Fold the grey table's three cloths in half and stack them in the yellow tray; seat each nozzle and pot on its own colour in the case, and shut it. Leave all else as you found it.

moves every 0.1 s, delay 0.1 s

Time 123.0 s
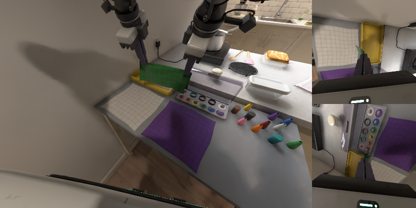C548 R529559348504591540457538418003e580491272 L484559368516592535538462584004e418491294 E510548

R488500526506504498500 L490500532507504498500
R487500526506504498500 L490499533507504498500
R487499526507505497500 L490499533507504498500
R488500526507505497500 L490500532506504497500
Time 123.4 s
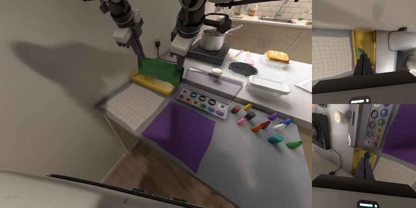C548 R523559360510587548453547425003e568493276 L479559383521588543542452577004e416497297 E510548

R490500526507505498500 L492500532507503497500
R492500526507504498500 L494500532507503497500
R496501526506504497500 L498501530507503498500
R500501526506504497500 L501502529507503497500
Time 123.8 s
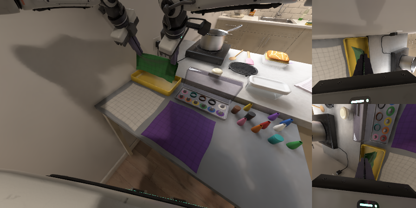C548 R519559371517582555450555433003e558497280 L476559397527583549544444570004e417504301 E510548

R503502525507503497500 L505502529506502497500
R507503524507503496500 L508502528506501497500
R509504523506503496500 L510503525506501497500
R509504522505502497500 L509505523506502497500
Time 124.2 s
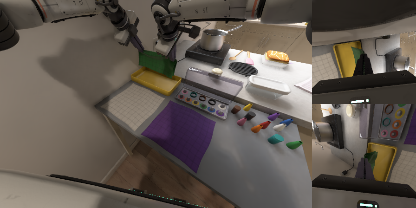C548 R521561382524575561449563442003e551503283 L479560409532577555543436564004e422511306 E510548

R508506518504501497500e495516507 L509506521505501497500
R507509515504501498500e498515506 L508508517504501497500
R506511512503501499500e499515506 L506510513503501498500
R504511508502501499500e500515506 L503512509502500499500
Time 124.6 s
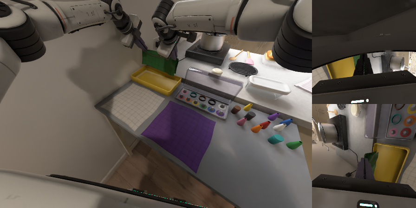C548 R524564390528571565451568446003e549510286 L482564417537572559542431559004e427517309 E510548

R502513504501501499500 L502513506
R502513503 L501513503501500500500
R501511501 L501511502
R501509500 L500508501
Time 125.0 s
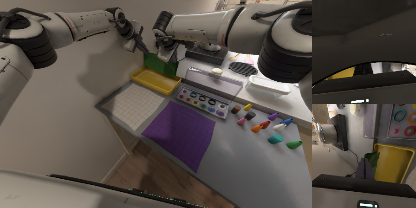C548 R525569392529570565451569448003e549514287 L483569419537571560541429558004e429521309 E510548

R501506500 L500505500
R501503501 L500504500
R500501500
R500501500
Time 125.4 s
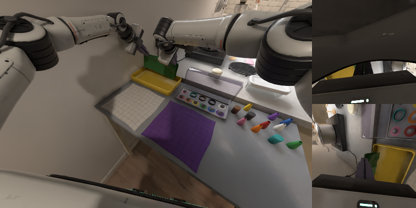C548 R525571392529570565451570448003e549515287 L484572419537571560541429557004e429522310 E510548

hold
hold
hold
hold
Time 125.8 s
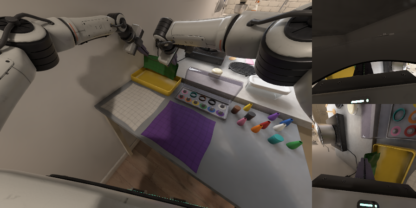C548 R525572392529570565451570448003e549515287 L484572419537571560541429558004e428522310 E510548

hold
hold
hold
hold
